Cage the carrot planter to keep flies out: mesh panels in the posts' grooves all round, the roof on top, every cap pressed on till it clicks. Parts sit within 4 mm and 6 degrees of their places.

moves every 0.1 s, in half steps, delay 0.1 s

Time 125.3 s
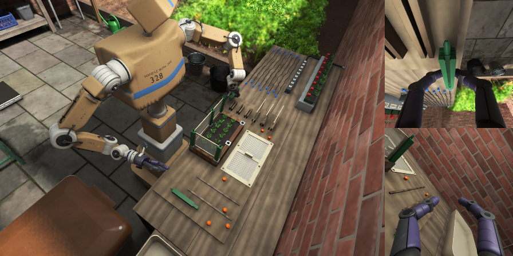C552 R477709355594500465478422442038t500472646i500527647e373671372 L590748529526589538417500556015t500516645i500484645e568649540

L483426418472500520500t500471484i500540475e509440509
L481424404467500523500t500468481i500544470e508440501
L479424394463500525500t500465478i500547466e505450503
L478430396463500525500t500464477i500549463e502464502
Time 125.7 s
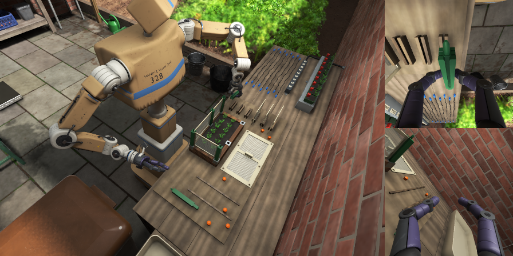C552 R477709355594500465478422442038t500472646i500527647e373671372 L586734509512598516417501556015t500515645i500484645e569637542

L477432392461500526500
L477436392461500526500
L479438388461500527500
L478440386459500528500
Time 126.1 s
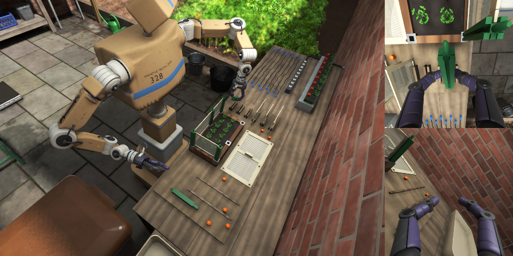C552 R477709355594500465479422442038t500472646i500527647e373671372 L581722489496600492417501556014t500515645i500484645e569633542

L476446384459500528500
L476450384459500526500
L476454382457500526500
L476460380455500528500
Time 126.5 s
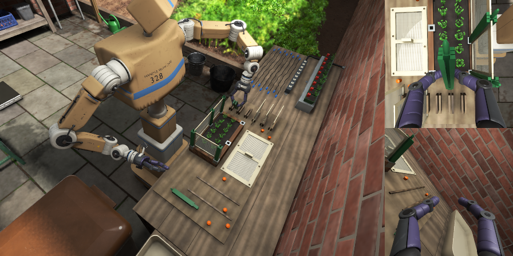C552 R477709355594500465479422442038t500472646i500527647e373671372 L576710460475589462417501556014t500515645i500484645e570635536

L476470380455500528500
L476480380455500528500
L476500382457500528500
L477524388459498526500
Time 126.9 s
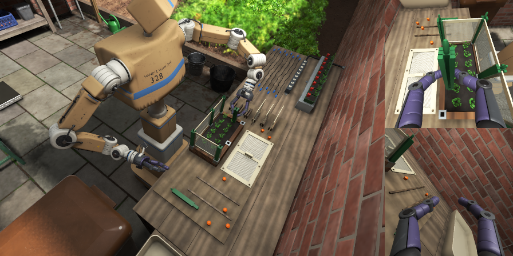C552 R477709355594500465479422442038t500472646i500527647e373671372 L570705434458566438417501556014t500515645i500484645e569644524

L482550416468498518500
L486568443477498511500
L492564471487498506500
L497544492
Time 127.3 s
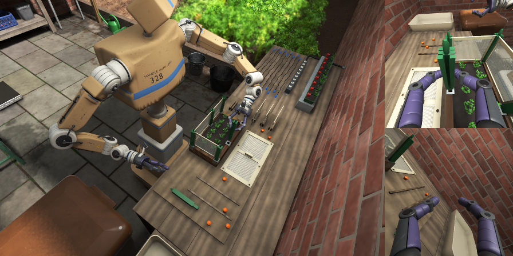C552 R477709355594500465479422442038t500472646i500527647e373671372 L567715420453551428417501556014t500515645i500484645e564654512

L498522502t500467479i500547466
Lt500471484i500541474
Lt500477488i500535481
Lt500483492i500527487
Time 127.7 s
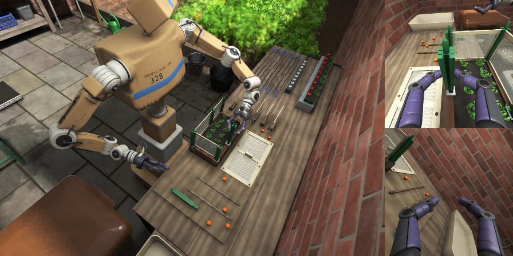C552 R477709355594500465479422442038t500472646i500527647e373671372 L567720420453550427416502555015t500515645i500484645e562658508

Lt500483493i500526488
hold
hold
L499496506
hold
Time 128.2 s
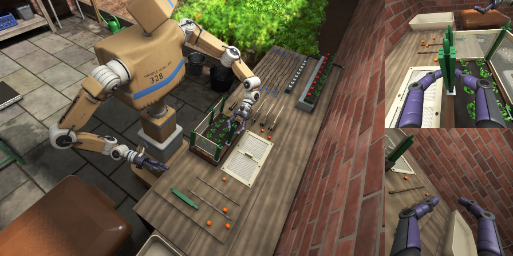C552 R477709355594500465478422442038t500472646i500527647e373671372 L568720420453550427416502555016t500516645i500484646e562658509

hold
hold
L497498505502502500500i500525488
L497498505504504501500
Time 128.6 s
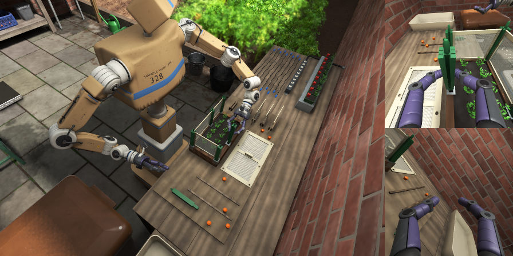C552 R477709355594500465479422442038t500472646i500527647e373671372 L568720420453550427416502555016t500516645i500484646e562658509

L497498505504504501500
L498502502
L499506504
L497508505
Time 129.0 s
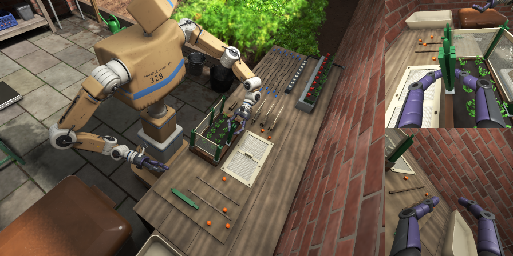C552 R477709355594500465478422442038t500472646i500527647e373671372 L567721420451551429418500557016t500516645i500484646e561657505

L497508505
L499508504
L499508504
L498508502t500479490i500530485
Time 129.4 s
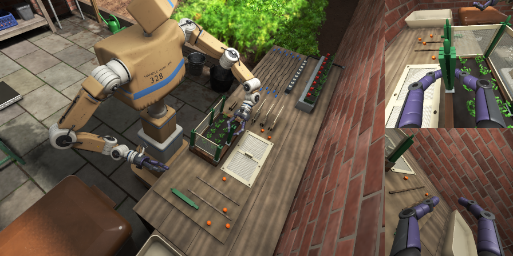C552 R477709355594500465479422442038t500472646i500527647e373671372 L567723420451551429418500557016t500516645i500484646e560658504

L498508502t500475488i500535481
L497506505t500472485i500539476e495506497
L497506505t500469482i500543472e495506497
L499508504t500467479i500546467e493506491
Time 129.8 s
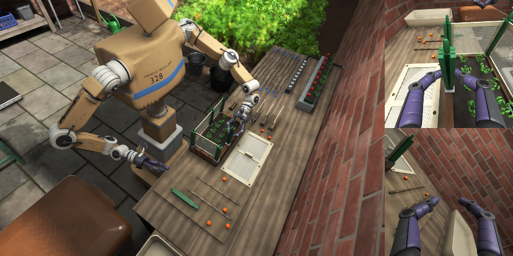C552 R477709355594500465478422442038t500472646i500527647e373671372 L567725420451551429418500557015t500516645i500484646e559659503

L499508504t500466478i500547465
L497508505
L499508504t500466478i500549463
L498508502
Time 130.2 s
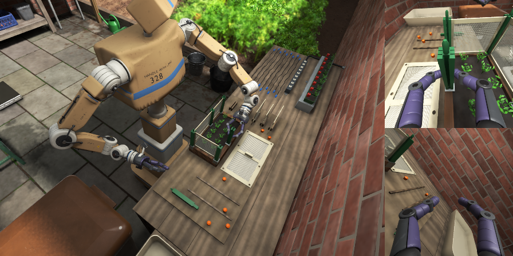C552 R477709355594500465479422442038t500472646i500527647e373671372 L567728420451551429418500557014t500515644i500484646e557661501

L496504503t500467480i500547466
L497500505t500472485i500542474
Lt500478489i500535481
Lt500479490i500534482
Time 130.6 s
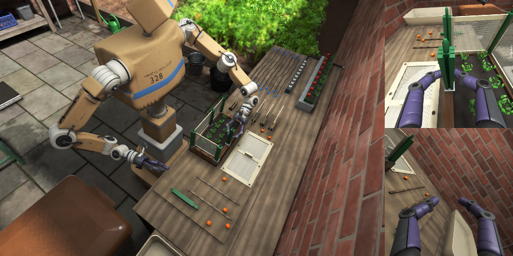C552 R477709355594500465478422442038t500472646i500527647e373671372 L567729420451551429418500557015t500515645i500484646e556662500

L499496504t500475487i500538478
Li500538477
hold
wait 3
R504504499506502501500 Lt500486494i500521491
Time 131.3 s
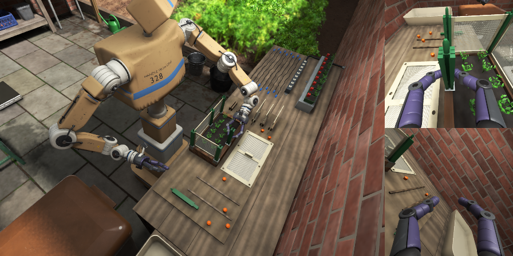C552 R477709355594500465478422442038t500472646i500527647e373671372 L567729420451551429418500557015t500515645i500484646e556661500

R510512497514504502500 Lt500501500i500501500
R517526492527508502500 Lt500502500i500498500
R524538487539514503500 Lt500504500i500496500
R532550482549518503500 Lt500508500i500491500
